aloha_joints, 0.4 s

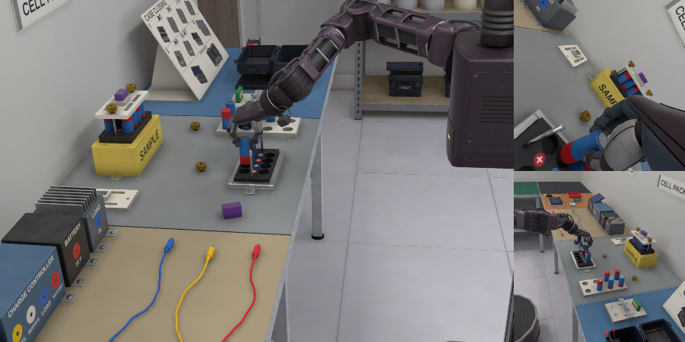R joints 98 44 -114 110 37 -68 81, 569 -171 868, 18 -21 -96, 98 2 18, 19, tips 13 22 104, 20 54 106, 5 54 105, -8 36 47, -18 35 43. Torso joints 578. Base. Camera 242 1275 1562, 18 -87 -46, -98 -18 -5
[1.713, 0.767, -1.995, 1.918, 0.639, -1.180, 1.408, 0.24, 0.013, 0.022, 0.104, 0.020, 0.054, 0.106, 0.005, 0.054, 0.105, -0.008, 0.036, 0.047, -0.018, 0.035, 0.043, 0.578, 0.000, 0.000, 0.000]

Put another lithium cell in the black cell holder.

[1.676, 0.767, -2.002, 1.905, 0.608, -1.168, 1.420, 0.06, 0.014, 0.041, 0.098, 0.018, 0.045, 0.103, 0.005, 0.046, 0.102, -0.008, 0.035, 0.048, -0.018, 0.034, 0.044, 0.578, 0.000, 0.000, 0.000]
